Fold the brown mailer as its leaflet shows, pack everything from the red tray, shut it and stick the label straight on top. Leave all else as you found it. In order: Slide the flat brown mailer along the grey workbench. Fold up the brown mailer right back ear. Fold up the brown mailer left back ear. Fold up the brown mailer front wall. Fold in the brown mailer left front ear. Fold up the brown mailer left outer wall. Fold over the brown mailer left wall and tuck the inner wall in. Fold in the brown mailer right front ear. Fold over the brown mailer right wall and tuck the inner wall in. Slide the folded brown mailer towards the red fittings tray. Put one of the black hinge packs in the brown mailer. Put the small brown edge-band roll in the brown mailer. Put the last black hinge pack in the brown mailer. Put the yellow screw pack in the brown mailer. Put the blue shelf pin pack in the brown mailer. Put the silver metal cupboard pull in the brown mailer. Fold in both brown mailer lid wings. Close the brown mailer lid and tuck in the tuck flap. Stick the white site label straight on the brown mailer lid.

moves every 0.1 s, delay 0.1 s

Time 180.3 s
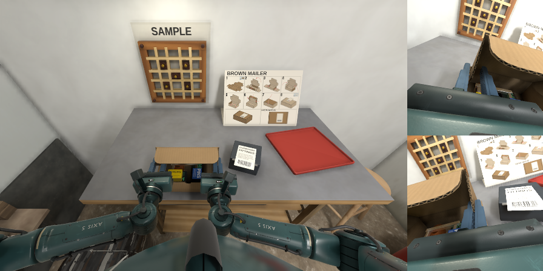C543 R513616344504510599600503496002e583606270 L460616347497511599600496504022e393594266 E500542

L492492474485504502500
L492491481486509504500
L492490490488516507500
L491488497490521509500e467451494
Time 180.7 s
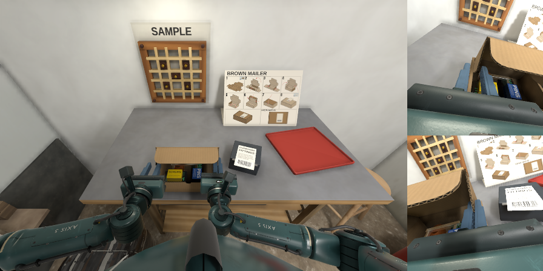C543 R513616344504510599600503496002e583606271 L457612337502531595600501498022e385587263 E500542

L488487500491525511500
L487487499490528512500
L488488498491525510500
L490489499493521508500
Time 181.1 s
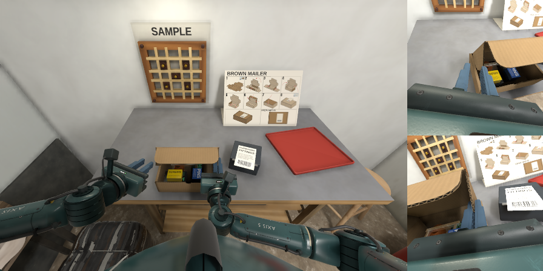C543 R513617344504510599600503496002e583606270 L453607336528548583591514461022e371564258 E500542

L490491499493520508500
L491492499493518508500
L492492499493517507500
L494493498493517507500
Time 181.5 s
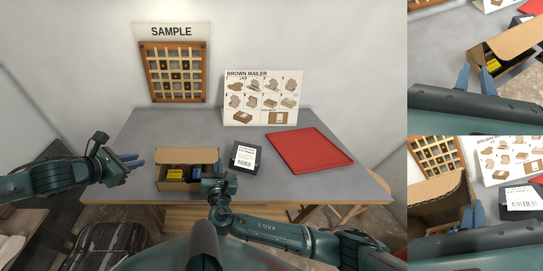C543 R513617344504510599600503496002e583606270 L448602335544560567574519435022e367551253 E500542

L496492499493518509504e501490508
L503491500490523511500e504492521
L514490502488525513512
L531492505487522514500
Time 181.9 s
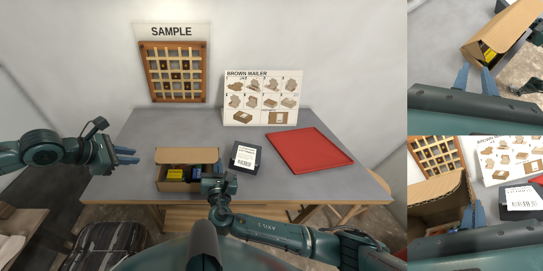C543 R513616344504510599600503496002e583606271 L447598335551573545549518415026e368546257 E500542

L544495508487517514508
L548497510488514514500
L548497510489513513508
L548497510490512513500
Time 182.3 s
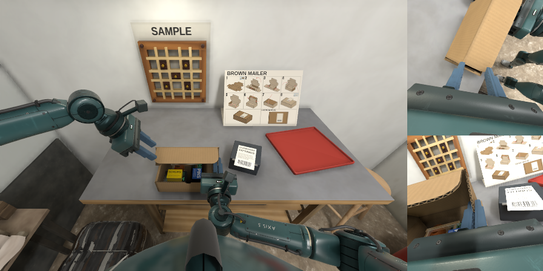C543 R513616344504510599600503496002e583606270 L464596338543589516520508402043e381546283 E500542

L547498510490512513507e559488550
L545499510490512512500
L537504508492510510500
L520514504496505506500
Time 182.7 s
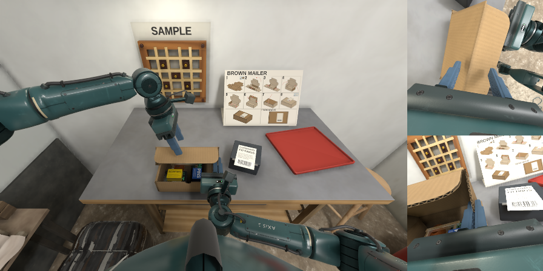C543 R513616344504510599600503496002e583606271 L484594343526596494502494400058e407542305 E500542

L506518501
hold
L500503501
hold
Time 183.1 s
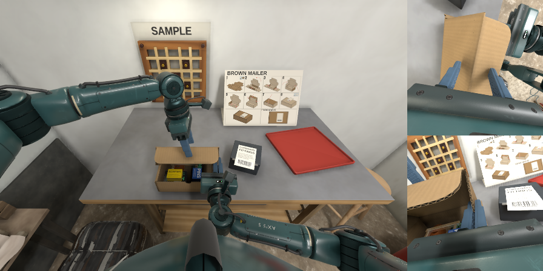C543 R513616344504510599600503496002e583606271 L490599343520597490497490401058e415543309 E500542

hold
hold
R500501500499501500520
hold
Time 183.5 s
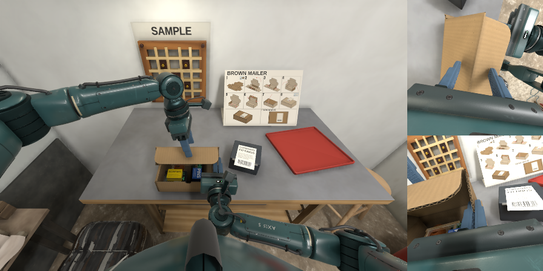C543 R513616344504510599600503496002e583606271 L489599344520597490498490401058e415544309 E500542

hold
R499500500 L500500500
hold
hold
